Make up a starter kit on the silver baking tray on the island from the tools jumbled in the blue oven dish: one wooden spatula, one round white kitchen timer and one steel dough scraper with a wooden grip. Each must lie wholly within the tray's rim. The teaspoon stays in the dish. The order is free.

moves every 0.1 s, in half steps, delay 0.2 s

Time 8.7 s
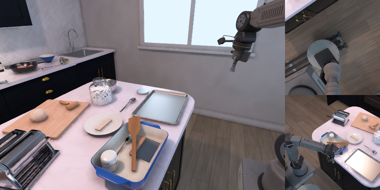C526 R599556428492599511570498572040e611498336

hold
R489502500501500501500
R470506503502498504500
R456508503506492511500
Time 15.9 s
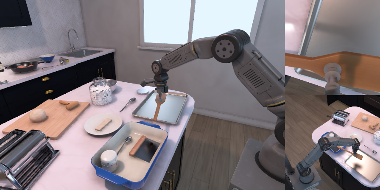C526 R530609467500600500481500598000e580525404

hold
hold
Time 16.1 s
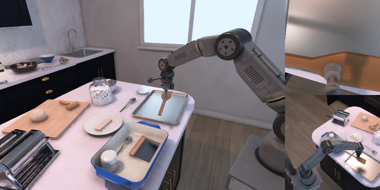C526 R537609475500600500485500599000e585525410

hold
hold
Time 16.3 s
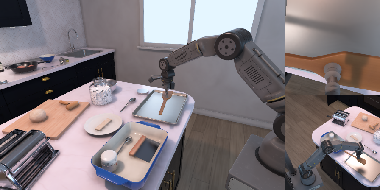C526 R536608474500600500485500599000e584525410

hold
hold
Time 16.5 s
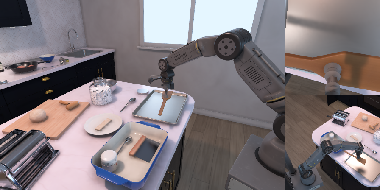C526 R536608474500600500485500599000e584525410

R509504511
R520510526500502500500
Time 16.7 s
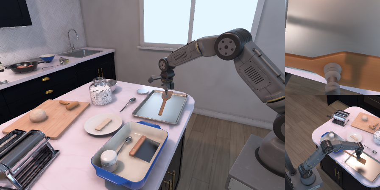C526 R536609474500600500485500599000e584525410

R533518544500506500500
R545526555500508500500
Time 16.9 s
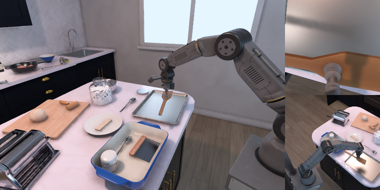C526 R537609475500600500485500599000e584525410

R551534563500510500500
R551542566500512500500
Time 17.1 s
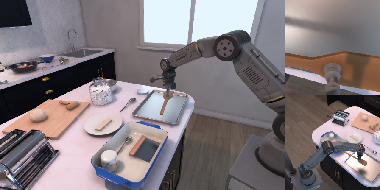C526 R541611480501600500487500599000e585527413

R547550562501510501500
R539556549501506501500
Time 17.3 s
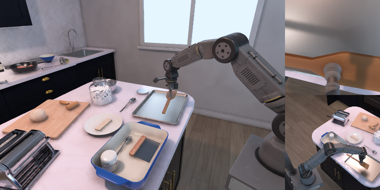C526 R546614487501600500491500600000e586530418

R524554530
R509546514
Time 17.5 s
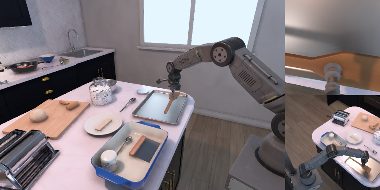C526 R551620494500600500495500600000e587535422

R503534503
R501522501
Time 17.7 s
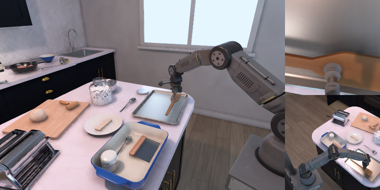C526 R554626498500600500496500600000e587539426

hold
R500504500
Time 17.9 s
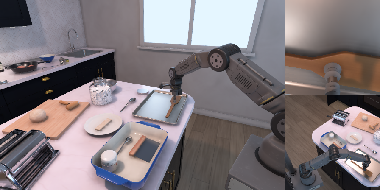C526 R554630498500600500496500600000e587541427

hold
hold
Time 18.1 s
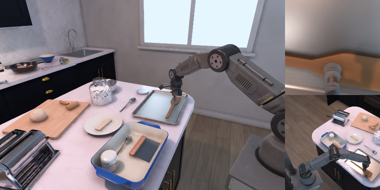C526 R554631498500600500496500600000e587541427

R500504500499500499530
hold
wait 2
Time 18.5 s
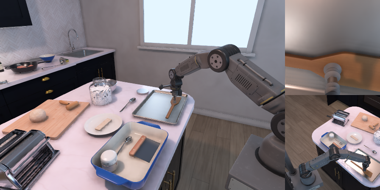C526 R554631498500600500496500600000e587542427

hold
hold
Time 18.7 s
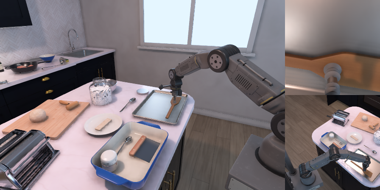C526 R554631498500600500496500600040e587542428

R500492500
R499476499
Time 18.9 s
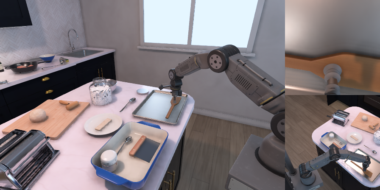C526 R554631498500600500496500600040e587542428

R497454497509498502500
R497436494519496506500
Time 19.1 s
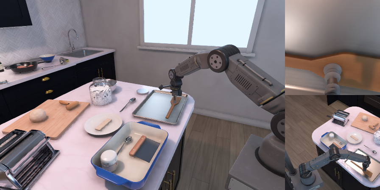C526 R554630498500600500496500600040e587541427

R495434490526494510500
R493444490532492510500
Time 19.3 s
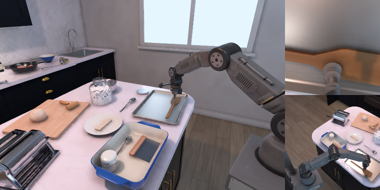C526 R554626498499600502495498600040e587538425

R488454486534490510500
R487460482536490508500
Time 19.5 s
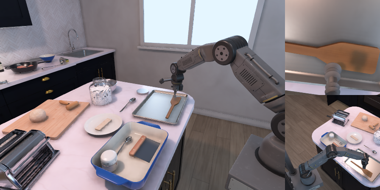C526 R554618497495599512494488599040e589530420

R484464479536490508500
R479468475536490508500
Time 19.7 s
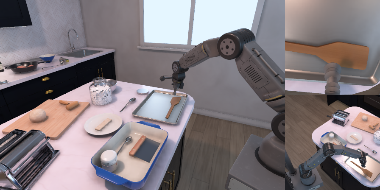C526 R552613495491597524491475596040e590524414

R478470471536492508500
R476474470537492507500
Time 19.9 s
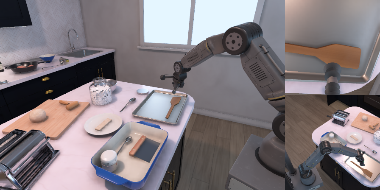C526 R551609493487592537488462592040e591519408

R475482469537492504500
R473486467536492506500
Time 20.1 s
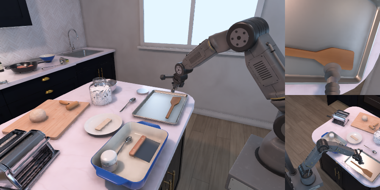C526 R548606490482586548487449585040e591515402

R469488460536492506500
R464490453537494504500
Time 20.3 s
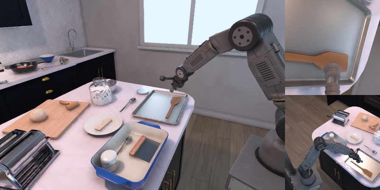C526 R546604487479578559485437577040e588513394

R452490440530496503500
R440494423516496501500
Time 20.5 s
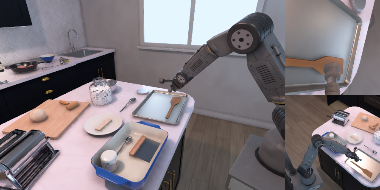C526 R542602481474566570484425565040e577516380

R438498413500496497500
R439500406488492492500
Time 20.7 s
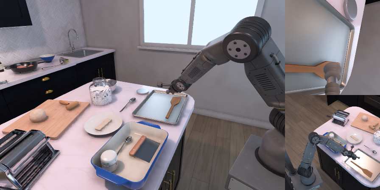C526 R538601476472560575484420558040e574517374

R444502405482488487500
R449502404477484484500
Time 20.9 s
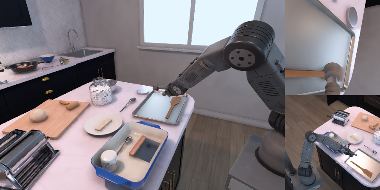C526 R531601466471560575483420557040e571519364

R453502403472480486500e545464501
R459500403472478486500
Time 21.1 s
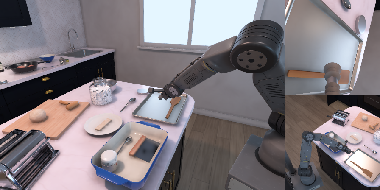C526 R525601456471566570477424561040e573518358

R465498400472476486500
R469500395471476487500
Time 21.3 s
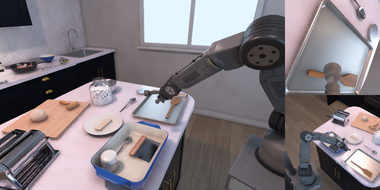C526 R520601445470574561468432566040e577514358

R473502396471476490500
R474508398470474491500
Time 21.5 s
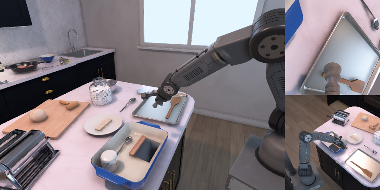C526 R516601434470581550458441569040e582511359

R476522399471474493500
R477538403473476494500
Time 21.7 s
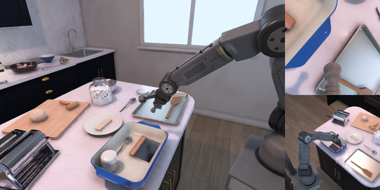C526 R513601422469587539450450571040e586509360

R479554413477480495500
R483570433483484498500
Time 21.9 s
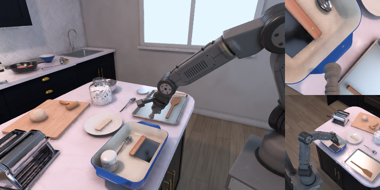C526 R510604411469591527441459570040e587508362

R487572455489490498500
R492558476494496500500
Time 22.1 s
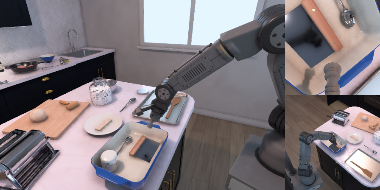C526 R508609401469594516435467568040e585509364

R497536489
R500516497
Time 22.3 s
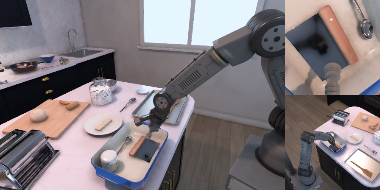C526 R507617396469595511432470567040e581511365

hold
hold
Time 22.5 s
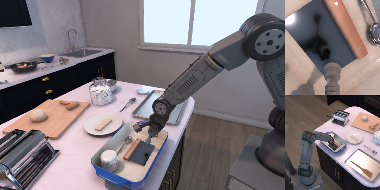C526 R506622395469595510432470567040e579513366

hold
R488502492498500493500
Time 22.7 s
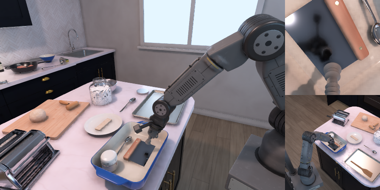C526 R506622395469594510432470567040e578513366

R477506484497500486500
R468512482495500479500
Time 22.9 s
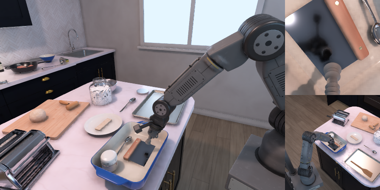C526 R506622394469595510432471567040e578513366

R468520484493500475460
R477528490495500479500
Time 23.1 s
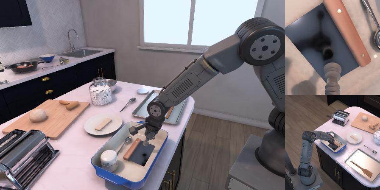C526 R503623392476597508430477567040e575515364

R487532496497500486500
R497528500497500492500
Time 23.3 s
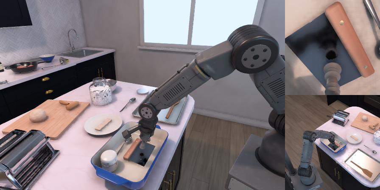C526 R499626391485599506428485568040e570520363

R499520501
R497510500
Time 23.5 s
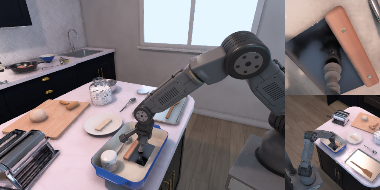C526 R499629390490599505427489568000e567524363

hold
hold
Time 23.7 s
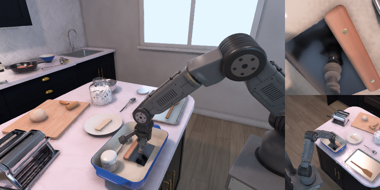C526 R499631391490599504427490568000e565525363

R500496500
R500486500
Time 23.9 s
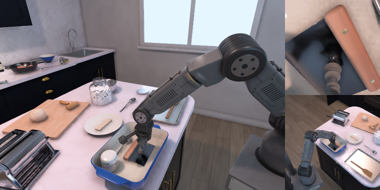C526 R498631391490599504427490568000e565525363

R500468500
R500452500
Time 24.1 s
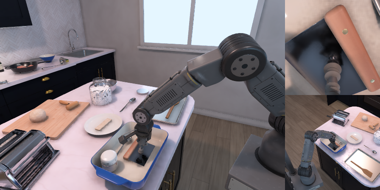C526 R498630391490599504427490568000e565525363

R500440500
R500436500
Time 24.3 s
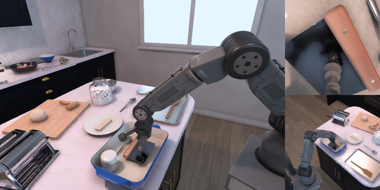C526 R498626390490599504427490568000e567524363

R500446500
R500464500
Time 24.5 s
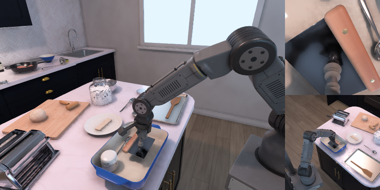C526 R498619391490599504427490568000e569521362

R500482500
R500494500
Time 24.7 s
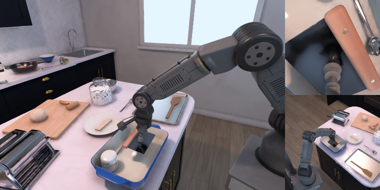C526 R499614391490599504427490568000e572518362

hold
hold
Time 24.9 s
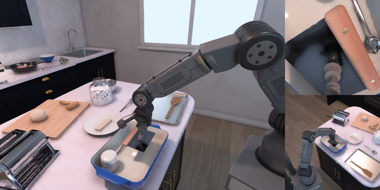C526 R499613390490599504427490568000e573518362

R504498517
R510498539
R517498564
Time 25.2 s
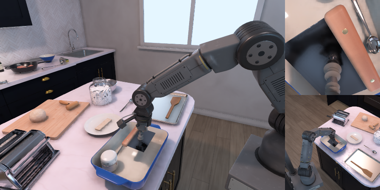C526 R498613391490599504427490568000e573518362

R523498584
R527498598
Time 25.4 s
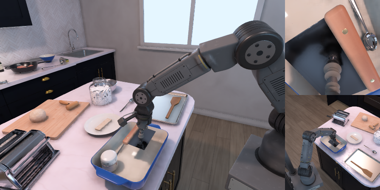C526 R499612395490599504427490568000e573517364

R528496602
R528498602
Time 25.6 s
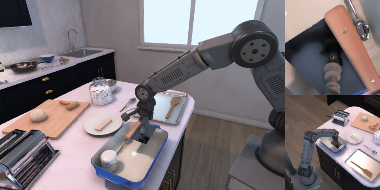C526 R502612404490599504427490568000e573517368

R528500602501498501500
R527504604
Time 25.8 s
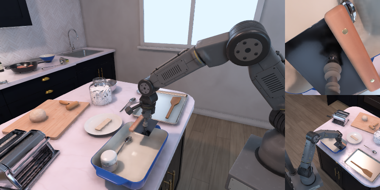C526 R505612415490599504427490568000e573518373

R528506602
R528508602500498500500
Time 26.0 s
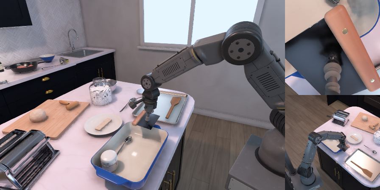C526 R508612426490599504427490567000e573519379

R528510602
R528512602
